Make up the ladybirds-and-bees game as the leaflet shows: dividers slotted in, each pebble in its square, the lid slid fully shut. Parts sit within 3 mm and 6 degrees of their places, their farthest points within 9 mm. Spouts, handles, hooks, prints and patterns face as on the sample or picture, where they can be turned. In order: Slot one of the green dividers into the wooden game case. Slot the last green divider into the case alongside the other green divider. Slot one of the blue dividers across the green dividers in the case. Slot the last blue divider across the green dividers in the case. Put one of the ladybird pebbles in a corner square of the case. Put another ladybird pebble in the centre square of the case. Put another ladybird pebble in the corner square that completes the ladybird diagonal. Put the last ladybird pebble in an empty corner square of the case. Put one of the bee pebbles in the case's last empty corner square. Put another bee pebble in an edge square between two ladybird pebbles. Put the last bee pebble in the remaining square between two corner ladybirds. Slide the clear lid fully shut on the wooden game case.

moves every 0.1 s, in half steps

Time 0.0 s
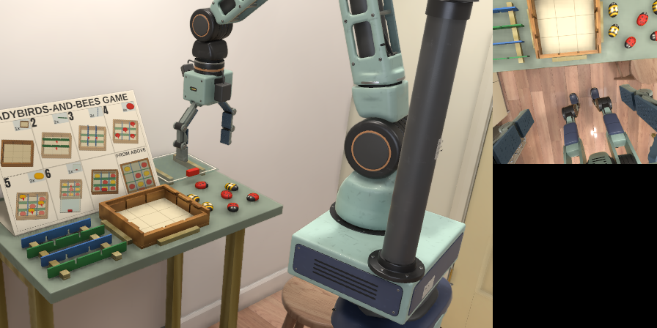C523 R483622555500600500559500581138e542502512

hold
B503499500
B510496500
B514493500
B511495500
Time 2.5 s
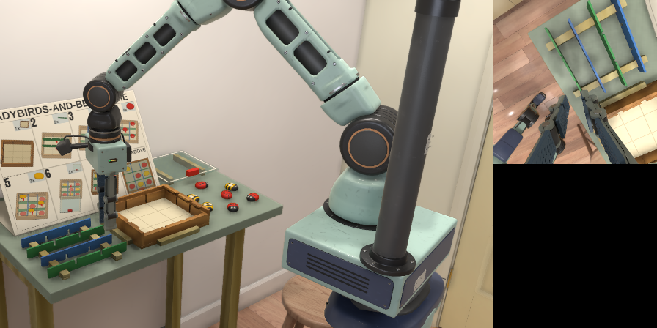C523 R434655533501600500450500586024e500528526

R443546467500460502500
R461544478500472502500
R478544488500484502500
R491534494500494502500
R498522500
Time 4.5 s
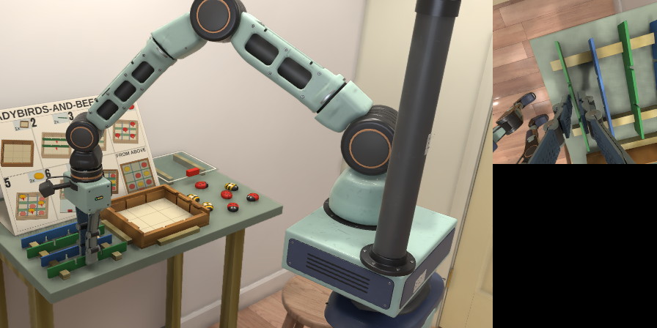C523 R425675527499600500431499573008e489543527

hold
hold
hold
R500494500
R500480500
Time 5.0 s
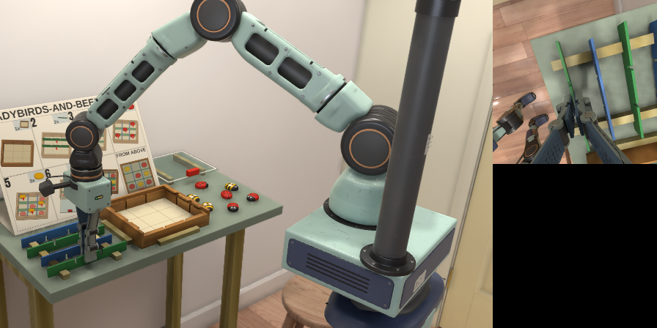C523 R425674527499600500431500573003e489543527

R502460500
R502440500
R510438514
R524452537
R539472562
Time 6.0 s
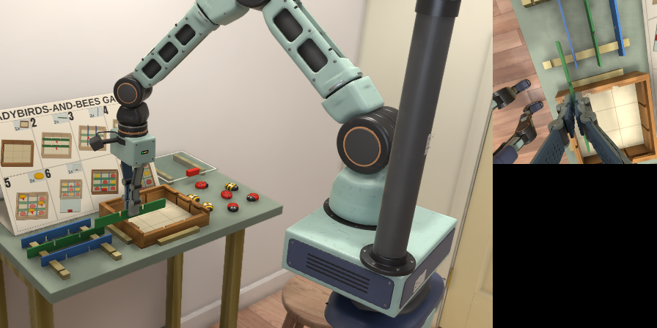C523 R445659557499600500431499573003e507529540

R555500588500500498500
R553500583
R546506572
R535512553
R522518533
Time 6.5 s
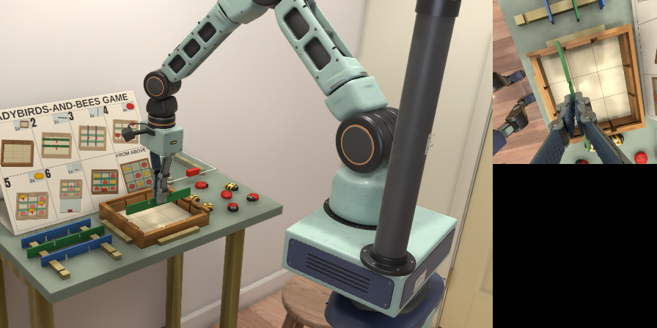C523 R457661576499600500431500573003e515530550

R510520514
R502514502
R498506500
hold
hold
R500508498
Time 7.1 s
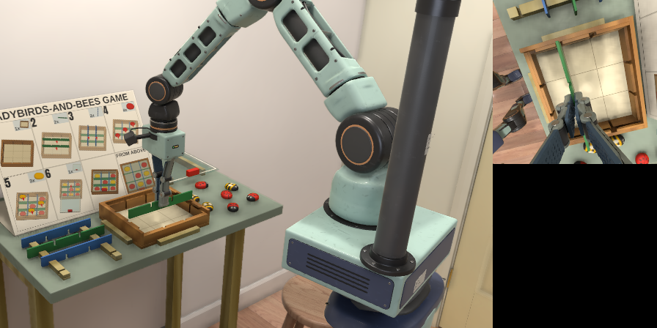C523 R457664577500600500431500573003e514531551

R500516498
R500520498
R498522500
R498526500
R500530500
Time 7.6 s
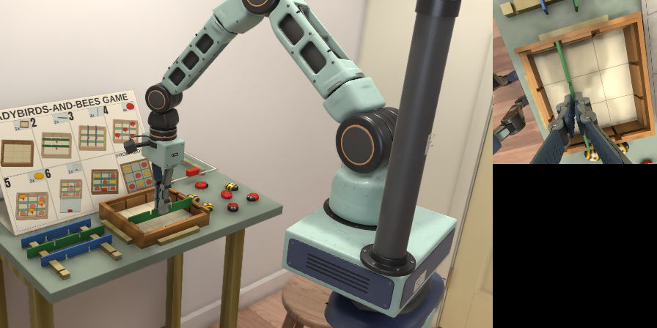C523 R457669577500600500431500573003e512535553

R500528500
R500522500
R500512500
hold
hold
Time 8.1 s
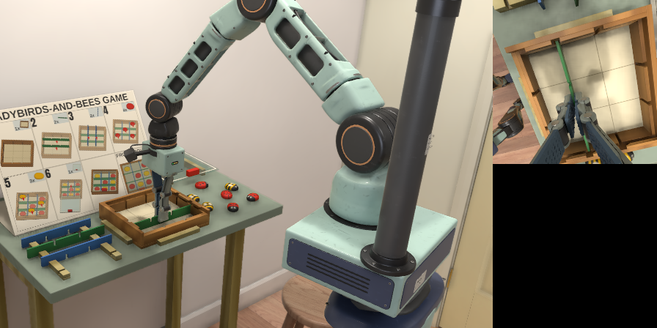C523 R457674577499600500431500573003e510537554

R500500500
hold
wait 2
R500500500500500500516
hold
hold
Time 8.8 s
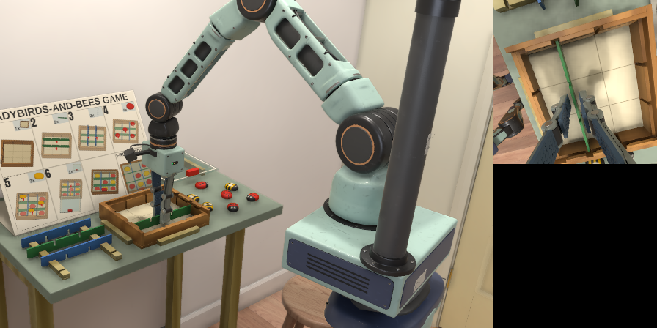C523 R457674577499600500431500573022e510537554

hold
R500496500
R500484500
R500470500
R500454500
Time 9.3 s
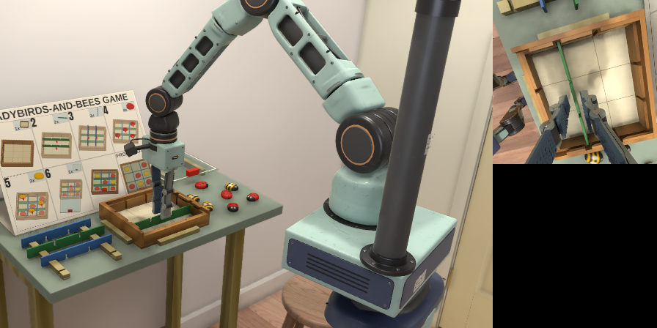C523 R457669577499600500431500573022e512535553

R491450494500500500503
R469460480500500500503
R444476463
R424490449
R413498441
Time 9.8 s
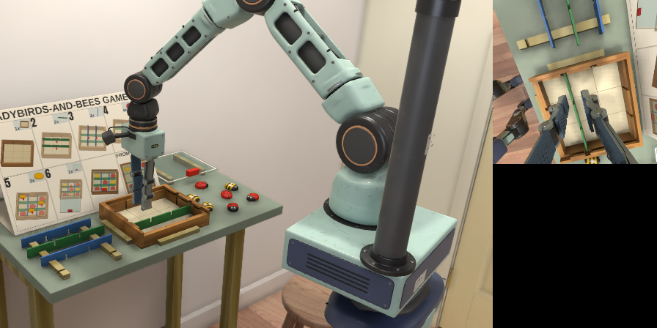C523 R444661568499600500431500573025e509533547

R408500438
R406502437
R408502438
R411500441
R415500443
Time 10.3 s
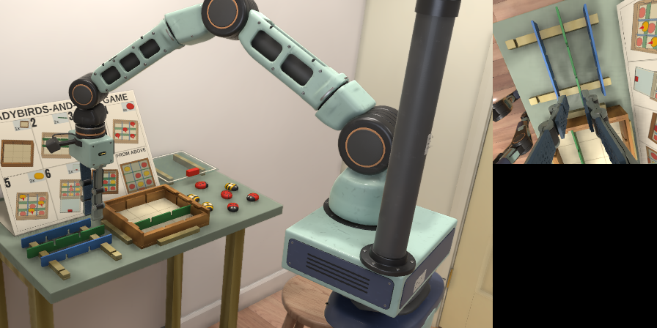C523 R419661551500600500431500573025e494544538

R426508449
R446522463
R469530480
R487526492
R496520499
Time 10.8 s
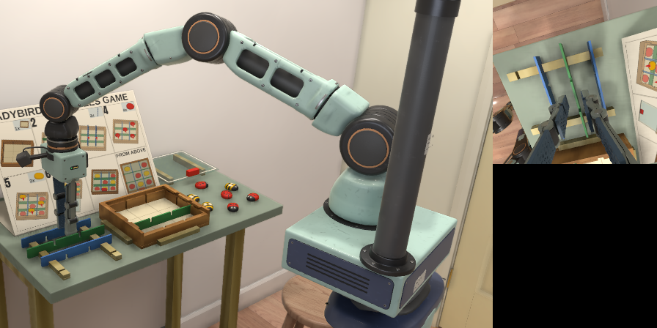C523 R408667544500600500431500573025e485555533

hold
hold
hold
R502514500
R502530500
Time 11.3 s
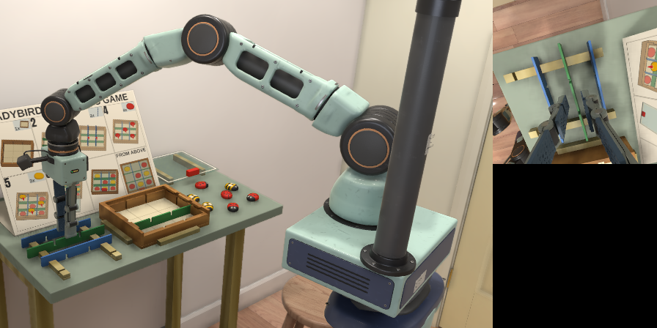C523 R409670544499600500431500573025e485556533

R502534500
R500526500
R500516500
hold
hold
R500498498500500500475
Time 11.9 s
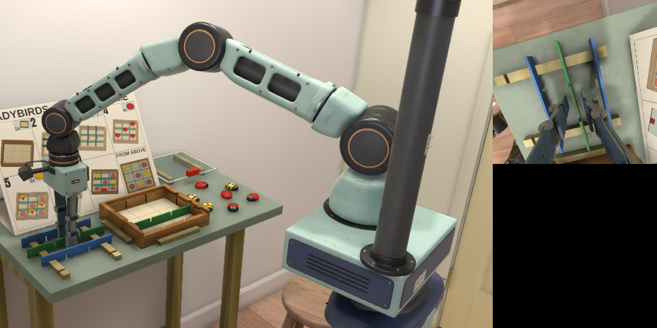C523 R409675544499600500431500573025e484559533

hold
R500500500
hold
hold
hold
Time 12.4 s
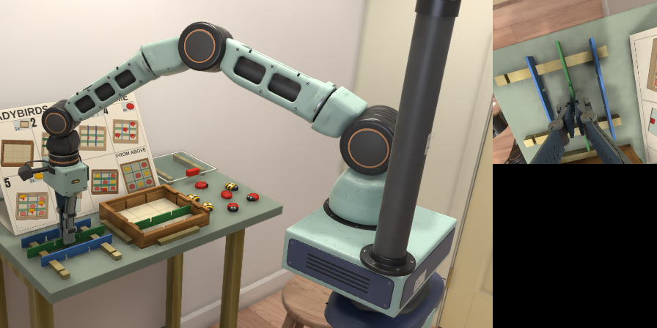C523 R409675544499600500431500573003e484559533

R500498500
R500488500
R500472500
R500450500
R504436503
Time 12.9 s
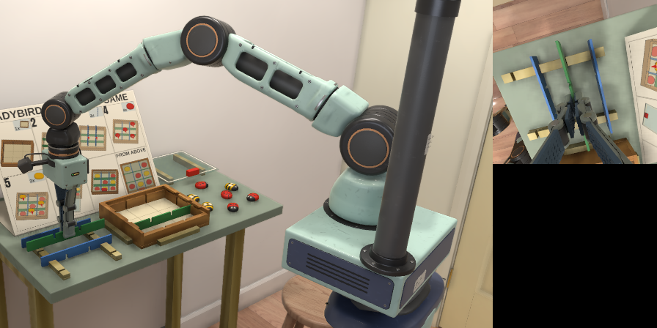C523 R408669544499600500431499573003e485555533

R521444520
R539460542
R555480563498500500500
R567494576
R572500581
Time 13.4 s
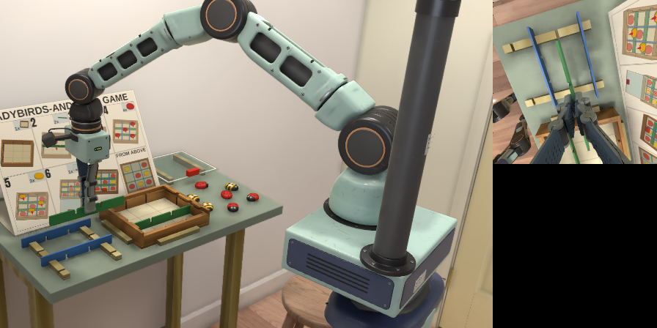C523 R420659557499600499431500573003e494544540

R573500579
R571500578
R571500578
R569500574
R562502569
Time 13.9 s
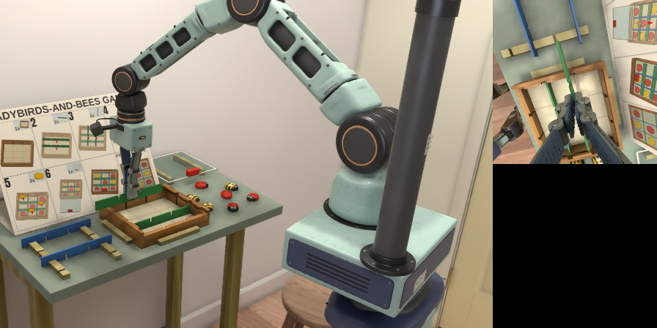C523 R438659577499600499431500573003e507538551

R547508552
R534514537
R517518519
R505520507
hold
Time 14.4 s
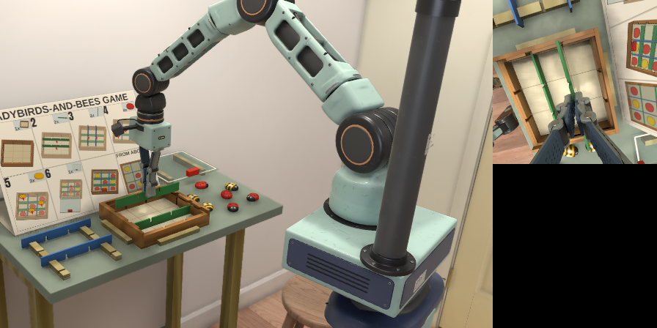C523 R448663587499600499431500573003e510539556

hold
R500500500
hold
hold
hold
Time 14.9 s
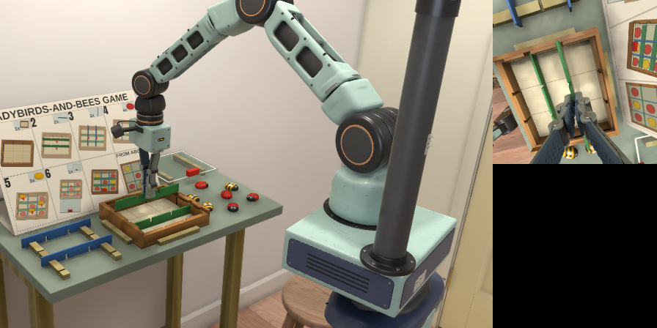C523 R448664587499600500431500573003e510540556

R500508500
R500516500
R500520500
R500522500
R500526500
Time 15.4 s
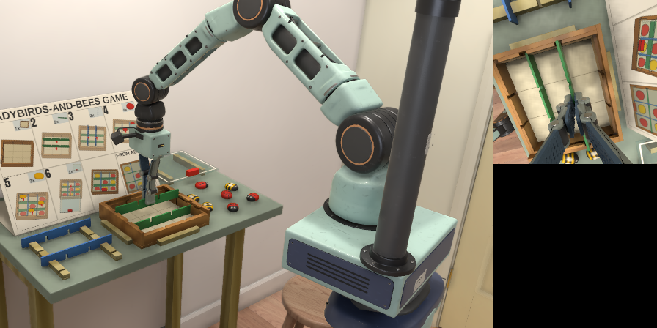C523 R448668587499600499431500573003e509542557

R500530500
R500528500
R500522500
R500510500
hold
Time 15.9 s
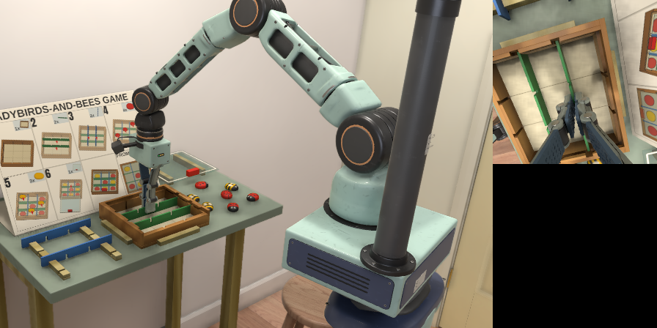C523 R448674587499600500431500573003e507546558

hold
R500502500500500500516
hold
hold
hold
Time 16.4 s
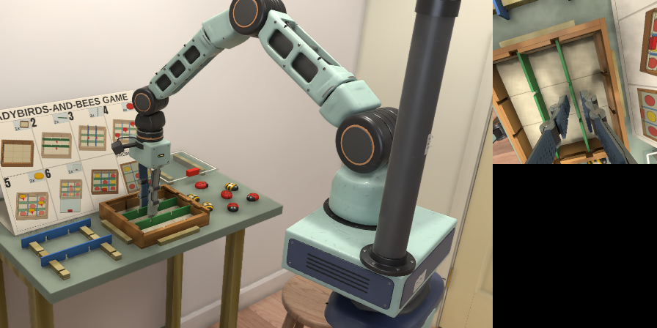C523 R448674587499600500431500573022e507546558

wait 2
R500494500
R500484500
R500470498500500500503
R500456500
R495452493
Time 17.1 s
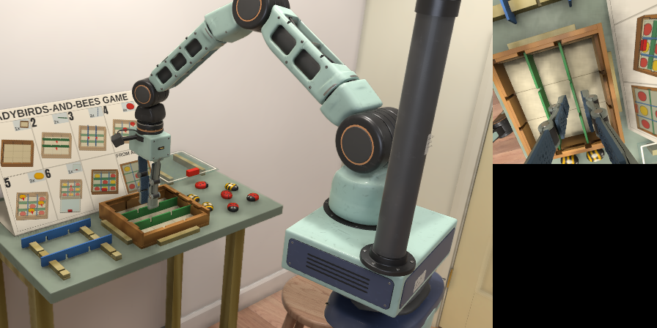C523 R448668587499600500431499573025e509542556

R488460477
R474472456
R459486435
R452498420
R449502413
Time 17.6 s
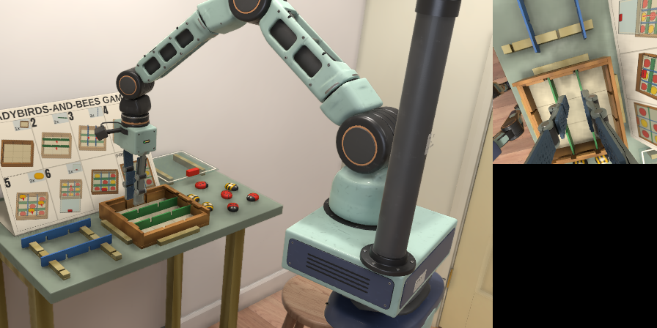C523 R441661576499600500431500573025e505538549

R449500415
R449500415
R449500415
R449500415
R450500417
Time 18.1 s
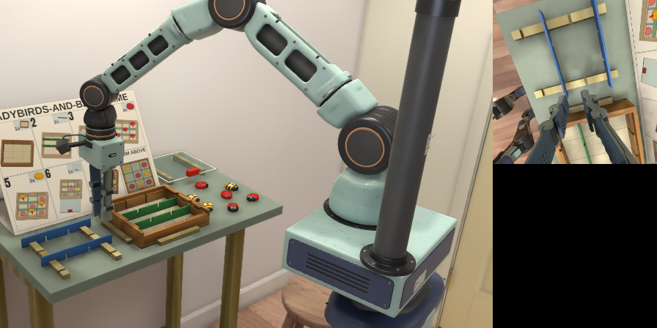C523 R425661550500600500431500573025e496540537

R455502424
R466512443
R478526463
R487530481
R495524493
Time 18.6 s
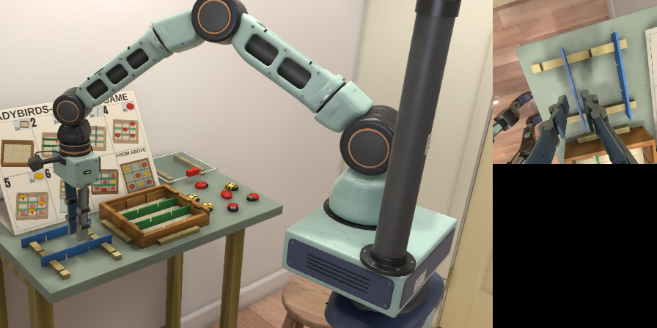C523 R417666536500600500431500573025e489545530

R500514498
hold
R500502502
hold
R500500500
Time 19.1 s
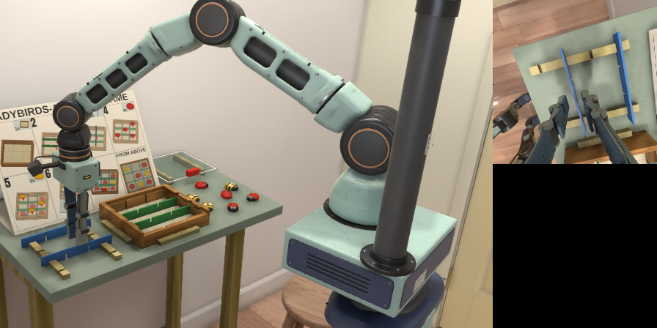C523 R417668536499600500431500573025e488546530

R500508500
R500522500
R500532500
R500530500
R500522500
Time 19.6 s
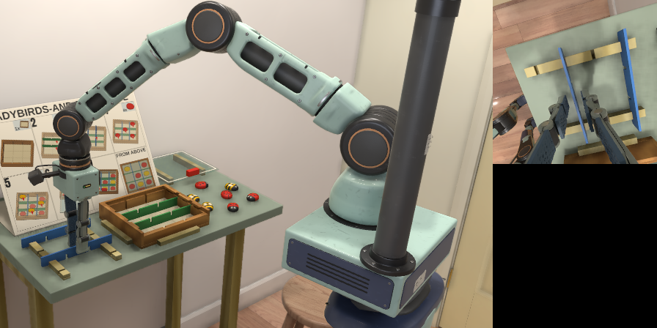C523 R417674536500600500431500573025e487550531

hold
R500502498500500500475
hold
R500500500
hold
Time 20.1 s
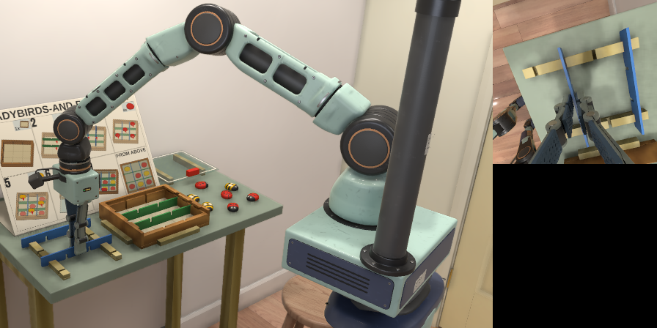C523 R417675536499600500431500573004e486550530

hold
hold
R500494500
R500482500
R500462500
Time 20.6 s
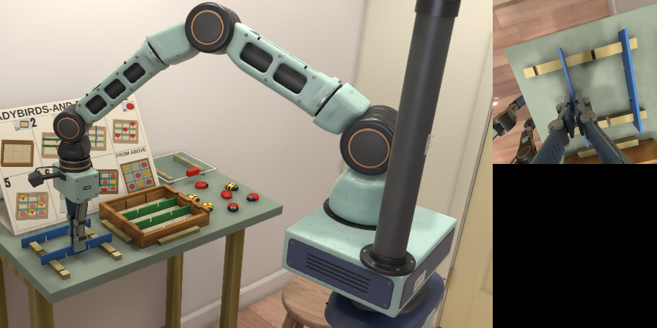C523 R417673536499600500431500573003e487549530

R500440500
R506436509500510500500
R520450524500526498500
R531470540500544498500
R539488554500560500500
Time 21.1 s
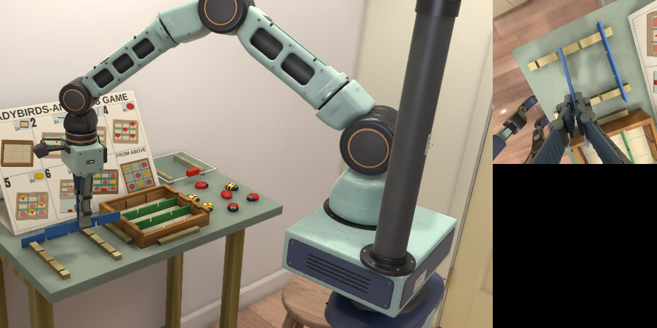C523 R421660540500600500446500584003e493539530

R545498563500568500500
R547500566498570500500
R545500563500568500500
R547500564500570500500
R547500562500570498500
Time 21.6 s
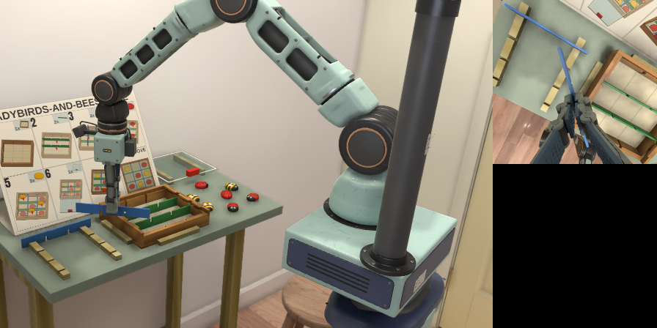C523 R433659558499600500510500600003e498534534

R545500563500570500500
R543502561500566500500
R542500559500564500500
R536506547500552498500
R526516533500538498500
